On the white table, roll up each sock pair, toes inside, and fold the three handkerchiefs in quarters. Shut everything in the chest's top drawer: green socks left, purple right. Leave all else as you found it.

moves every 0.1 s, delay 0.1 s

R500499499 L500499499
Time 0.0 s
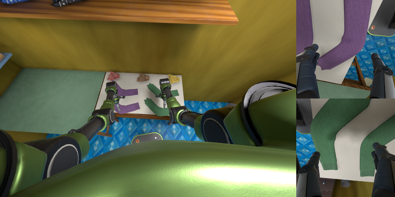C565 R539732356500600500482500598126t500425646i512574647m488574647e548645294 L427732346500600500518500402126t500575645i512426647m488426647e437638287 E490565

E492498
E471492
E440482
E407473
E378464
E356458
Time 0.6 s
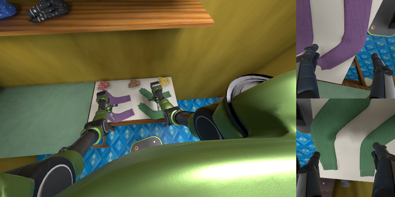C560 R507733360500600500458500591126t500425646i512574647m488574647e533645302 L402733322500600500542500409126t500575645i512426647m488426647e427639268 E475561

E344454
E343454
E354457
E375464
E404472
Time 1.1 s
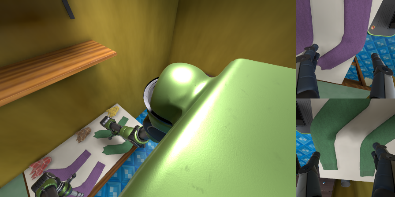C546 R413737318500600500404500528126t500425646i512574647m488574647e473649299 L372737213500600500596500472126t500575645i512426647m488426647e429643196 E426547

E439482
hold
hold
hold
hold
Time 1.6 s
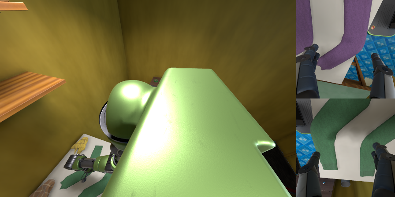C542 R397738296500600500400500507126t500425646i512574647m488574647e460650290 L379738186500600500600500493126t500575645i512426647m488426647e439644181 E414543

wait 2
E501501
E512503
E535510
E567518
E599527
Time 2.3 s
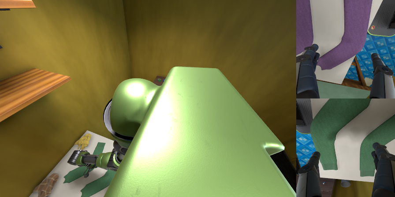C544 R405737308500600500402500518126t500425646i512574647m488574647e467650295 L374737200500600500598500482126t500575645i512426647m488426647e433643189 E421545

E627534
E647539
E656541
E654541
E641538
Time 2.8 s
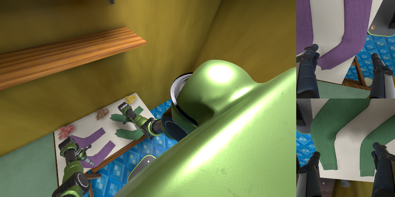C555 R481734357500600500439500579126t500425646i512574647m488574647e518647306 L386734298500600500561500421126t500575645i512426647m488426647e422640249 E463556

E618531
E586523
E550513
hold
hold
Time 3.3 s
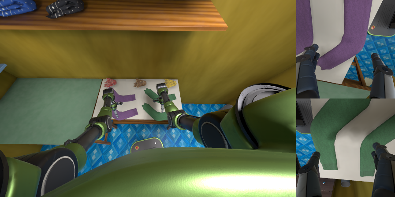C562 R535732356500600500479500598126t500425646i512574647m488574647e547645294 L424733344500600500521500402126t500575645i512426647m488426647e436638284 E489563

hold
hold
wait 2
B501500499
B509499495
B521499488
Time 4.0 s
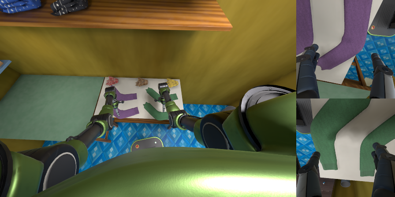C562 R536732357500600500480500598126t500425646i512574647m488574647e547645295 L425732345500600500520500402126t500575645i512426647m488426647e436638286 E489563

B531498482
B533498481
B528498484
B516499491
hold
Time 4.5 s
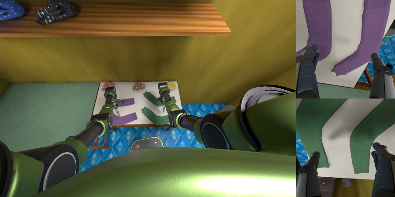C563 R537733353500600499480501598126t500425646i512574647m488574647e548645289 L425733342500600499520499402126t500575645i512426647m488426647e437638280 E489563

B499500500
B499500499
B502500498
B504500498
B506499498
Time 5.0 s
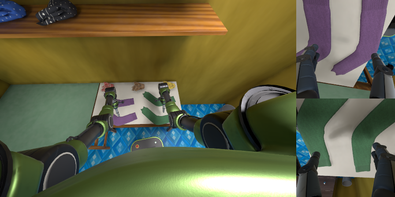C562 R536732358500600500480500598126t500425646i512574647m488574647e547645297 L425732346500600500520500402126t500575645i512426647m488426647e436638288 E489563

B507499497
B508500496
B507500495
B507500495
B508499495
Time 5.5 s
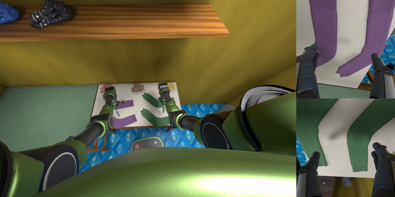C562 R536732356500600500480500598126t500425646i512574647m488574647e547645293 L425732344500600500520500402126t500575645i512426647m488426647e436639285 E489563

B509499495
B510499495
B511500494
B511500494
B511499494
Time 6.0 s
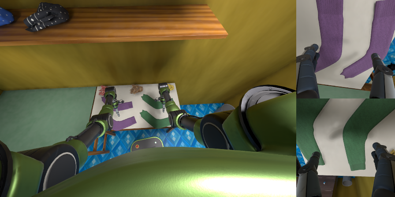C563 R536733356500600500480500598126t500425646i512574647m488574647e547645293 L425733344500600500520500402126t500575645i512426647m488426647e436638284 E489563

B511499494
B511499493
B511499493
B511499493
B511500494
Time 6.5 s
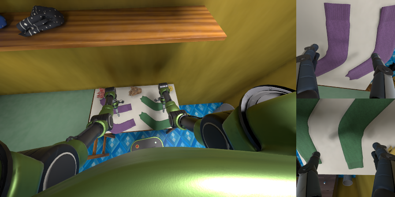C562 R536732356500600500480500598126t500425646i512574647m488574647e547645294 L425732344500600500520500402126t500575645i512426647m488426647e436638285 E489563

B510500494
B510499494
B510499494
B510499495
B509500495
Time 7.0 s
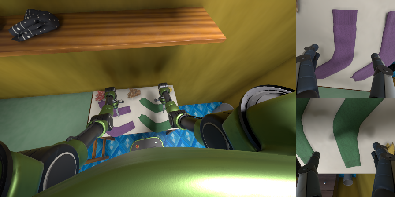C562 R536732356500600500480500598126t500425646i512574647m488574647e547645294 L425732344500600500520500402126t500575645i512426647m488426647e436638285 E489563

B508500495
B508500495
B507499496
B506499497
B505500497
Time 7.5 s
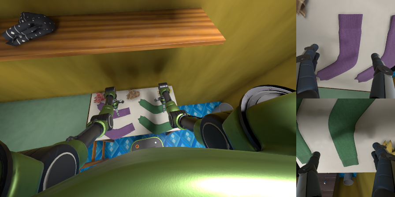C562 R536732356500600500480500598126t500425646i512574647m488574647e547645293 L425733344500600500520500402126t500575645i512426647m488426647e436638284 E489563

B504500497
B503500498
B503500499
hold
hold
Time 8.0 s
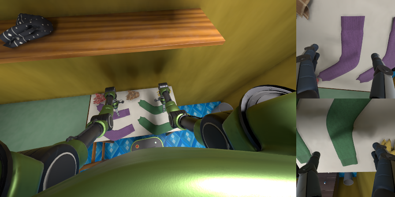C562 R536732356500600500480500598126t500425646i512574647m488574647e547645294 L425732344500600500520500402126t500575645i512426647m488426647e436638285 E489563

hold
hold
hold
hold
hold
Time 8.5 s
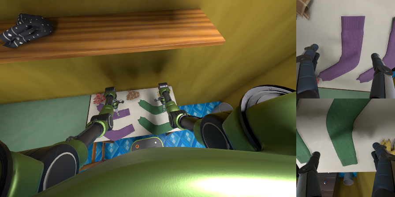C562 R536732356500600500480500598126t500425646i512574647m488574647e547645294 L425732344500600500520500402126t500575645i512426647m488426647e436638285 E489563

hold
hold
hold
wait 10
B501501499
B502503498
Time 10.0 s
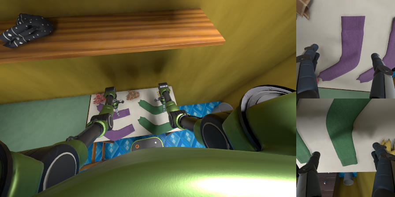C562 R536732356500600500480500598126t500425646i512574647m488574647e547645294 L425732344500600500520500402126t500575645i512426647m488426647e436638285 E489563

hold
hold
hold
hold
hold
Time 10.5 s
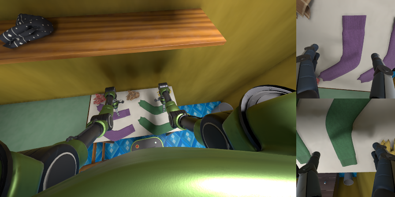C562 R537732356500600500480500598126t500425646i512574647m488574647e548645293 L425733344500600500520500402126t500575645i512426647m488426647e436638285 E489563

hold
hold
hold
hold
hold
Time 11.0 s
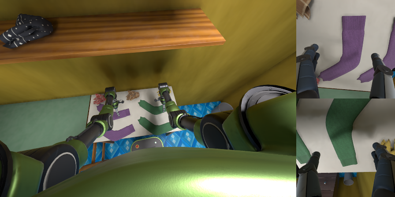C562 R536732356500600500480500598126t500425646i512574647m488574647e547645294 L425733344500600500520500402126t500575645i512426647m488426647e436638285 E489563

hold
hold
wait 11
R501499498500503500500t500507500i500493500m500493500 L501498499500497500500t500492500i500508500m500508500
R502499498500507500500t500512500i500488500m500488500 L503498498500494500500t500488500i500512500m500512500
R504498496500512500500t500511500i500489500m500489500 L505497498500488500500t500489500i500511500m500511500
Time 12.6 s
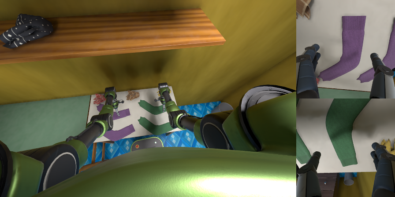C562 R537732356500600500483500598118t500432646i512567647m488567647e548645293 L425732344500600500522500402117t500568646i512434647m488434647e436638285 E489563

R505498495501517500500t500511499i500490499m500490499 L508496497500484500500t500489500i500511500m500511500
R506498494501521500500t500511500i500489500m500489500 L510495496500480500500t500489500i500511500m500511500
R506498492501523500500t500511500i500489500m500489500 L512494495500479500500t500489500i500511500m500511500
R507497491500524500500t500512500i500488500m500488500 L514494494500478500500t500489500i500511500m500511500
R507496489500524500500t500511500i500489500m500489500 L515494494500477500500t500489500i500511500m500511500
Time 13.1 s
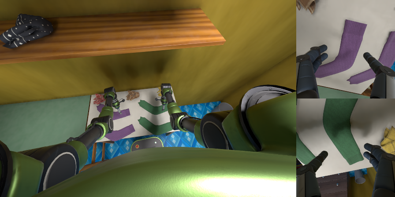C562 R539732353500600500513499599080t500451646i512548647m488548647e550647290 L430730343500600500549500413081t500550646i512452647m488452647e437641281 E489563

R508495488500524500500t500511500i500489500m500489500 L517495493500477500500t500489500i500511500m500511500
R508495486500524500500t500511500i500488500m500488500 L517495493500477500500t500489500i500511500m500511500
R508494486500524501500t500502500i500498500m500498500 L518495492501477500500t500497500i500501500m500501500
R508495485500524501500t500511498i500492499m500492499 L519494492501477500500t500493499i500506499m500506499
R508495485500524500500t500502500i500499500m500499500 L520495491500477499500t500497500i500504500m500504500
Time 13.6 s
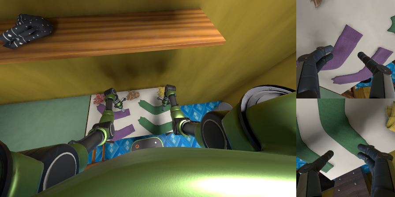C562 R542730348500600500546500589055t500464645i512536646m488536646e553649282 L437729341499600500574500433058t500538646i512462647m488462647e439645273 E489563

R508495485500524500500t500510498i500491499m500491499 L521495491500477499500t500495500i500505500m500505500
R508495484500523500500t500501500i500498500m500498500 L521495491500477499500t500494499i500504500m500504500
R508495484500521500500t500507499i500495499m500495499 L522495490500477500500t500485497i500510498m500510498
R509495483500518500500t500498501i500501500m500501500 L523495490500477500500t500500499i500501500m500501500
R509495482500515500500 L524495489501477500500t500504501
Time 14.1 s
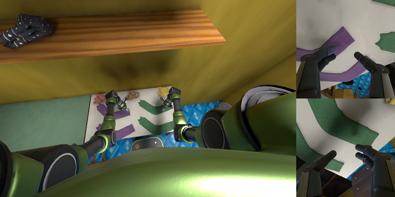C562 R545728343500600500568500573045t500470645i512531646m488531646e554651272 L445727338499600499590500457039t500527644i512470646m488470646e441648263 E489563

R509495481500513500500 L525495488501476500500
R508495480500512500500 L527495487501476500500
R509495477500511500500t500499500 L528495486500476499500
R509495476500511500500 L530495485500476499500
R509494475500511500500 L531495484500476499500
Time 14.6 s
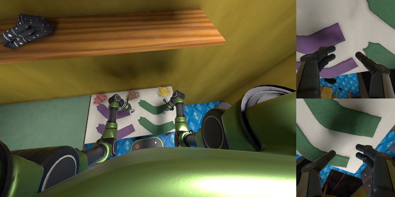C562 R549726335500600500580500561050t500466645i512533646m488533646e553652262 L455725333500600500599500489050t500534646i512467647m488467647e444651251 E489563

R509494474500512500500 L532495484500476500500
R509494473500512500500 L534495483501476500500
R510494472500512500500 L535495482501475500500
R510494471500511500500 L536495481501476499500
R510494469500511500500 L537495480500476499500
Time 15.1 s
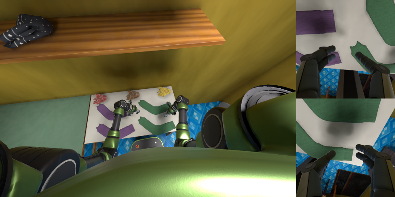C562 R553724324500600500589500545050t500466645i512533646m488533646e551651250 L470723326499600500597501526050t500534646i512467647m488467647e445652239 E489563

R510494468500511500500 L539495479500476499500
R510494467500512500500 L540495479500476499500
R510494468500511500500 L540495479501476500500
R509494469500511499500 L538495480501478500500
R508495474500509499500 L533496483501481499500
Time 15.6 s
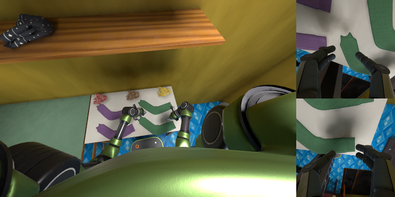C562 R557722313500600500595500532050t500466645i512533646m488533646e545649239 L485722320499600500585501553050t500534646i512467647m488467647e442651230 E489563

R506496479500507499500 L525496487500486499500
L515498491500491499500
hold
hold
R500500498
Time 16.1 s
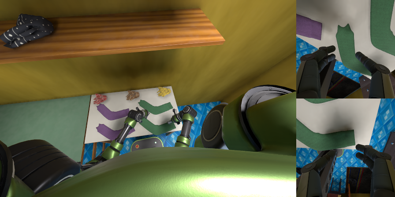C562 R559721308500600500596499526050t500466645i512533646m488533646e542647235 L491721316500600500577500564050t500534646i512467647m488467647e440651229 E489563

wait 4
R500499499
L500499499
hold
hold
hold
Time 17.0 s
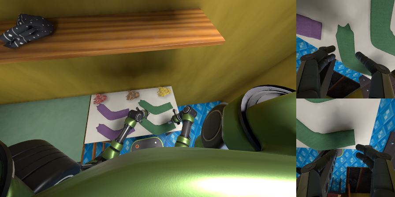C562 R559721307501600500596499527050t500466645i512533646m488533646e542647234 L491721316500600500577500564050t500534646i512467647m488467647e440651229 E489563

R500502499 L500502499
R500507499e500508501 L500507499e500507500
R500516499e500517501 L500516499e500516500
R500525499e500525501 L500525499e500524500
R500532499e500528501 L500532499e500528501
R500533499e500529501 L500533499e500528501
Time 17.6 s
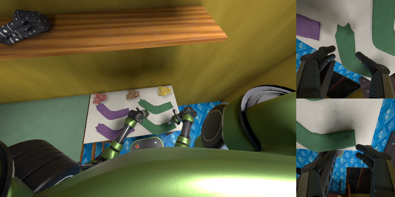C562 R559722307500600500596500527050t500466645i512533646m488533646e542646235 L491722316500600500577500564050t500534646i512467647m488467647e440650229 E489563

R500531499e500529501 L500531499e500528500
R500528500e500528501 L500529499e500528500
R500527500e500528501 L499527499e500528500
R500526499e500528500 L499527499e500528500
R500526499e500528500 L499526500e500528500
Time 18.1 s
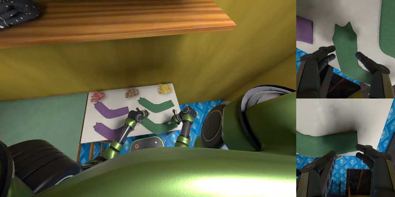C562 R559723307500600500596500526050t500466645i512533646m488533646e542647235 L491723316500600500577500564050t500534646i512467647m488467647e440651229 E489563

R500522499e499528499 L500522500e500528499
R500515499e499521499 L500514500e500521499
hold
L500502499
hold
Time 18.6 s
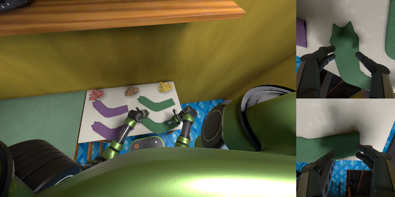C562 R559721307501600500596499527050t500466645i512533646m488533646e542647234 L491721316500600500577500564050t500534646i512467647m488467647e440651228 E489563

hold
R497505499 L501505499
R495510498500500501500 L502510499
R493514498 L502514499
R493514497 L502515499
R494510498 L501511499
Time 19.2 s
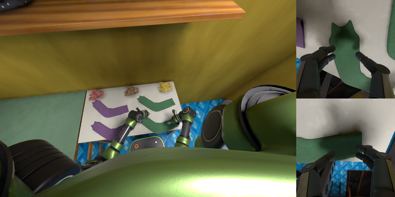C562 R557724307500600500596500526050t500466645i512533646m488533646e542647234 L492724316500600500577500564050t500534646i512467647m488467647e440651229 E489563

L501506499
hold
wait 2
R500501500 L500500499
L500501499
R500502500 L500502499
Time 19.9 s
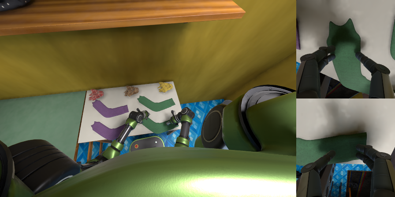C562 R556726307500600500596500526050t500466645i512533646m488533646e543647234 L492726316500600500577500564050t500534646i512467647m488467647e440651230 E489563

R500503499 L500503499500501500500
R500503499 L500503500
R500503499 L500503500
R500503500 L500503500
R500503500 L500503499
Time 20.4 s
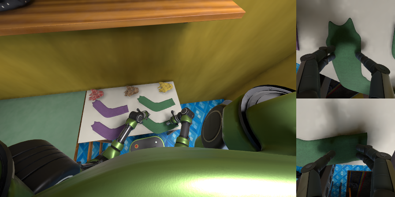C562 R556727307500600500596500526050t500466645i512533646m488533646e543647234 L492727316500600500578500563050t500534646i512467647m488467647e441651230 E489563

R500503500 L500503499
R500502499
R500502499 L500502500
R500503499 L500503500
R500503499
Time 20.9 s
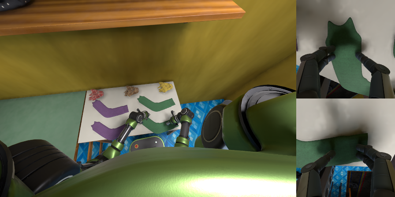C562 R556729307500600500596500527050t500466645i512533646m488533646e543647235 L492728316500600500578500563050t500534646i512467647m488467647e441651230 E489563

R500503499 L499504499
R500500499i500500501m500500501 L500500499
Lt500501500
hold
hold
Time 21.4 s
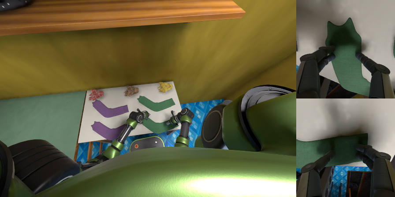C562 R556728307500600500596500526049t500466645i512532647m488532647e543647235 L492728316500600500578500563050t500534646i512467646m488467647e441651230 E489563

Ri500501500m500501500
Li500501500
hold
L499501500
R500502499 L499502500
hold
Ri500501500 L500502499
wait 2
Rm500502501
Li500500501
Ri500502501
hold
Rt500500501
hold
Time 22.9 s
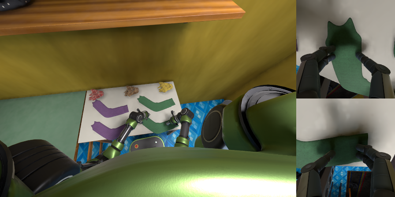C562 R556728307500600500596500527049t500466646i512533647m488533647e543647235 L492728316500600500578500563050t500534645i512467647m488467646e441651231 E489563

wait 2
Rt500506500i500495500m500495500 Lt500495500i500505500m500505500
R499502499
R498502499i500494500m500495500 Lt500495500
R496503498t500506500i500494500m500494500 Lt500495500i500505500m500505500
R496502498t500507500i500494500m500494500 Lt500495500i500505500m500505500
R496502498i500494500m500494500 Lt500495500i500506500m500505500
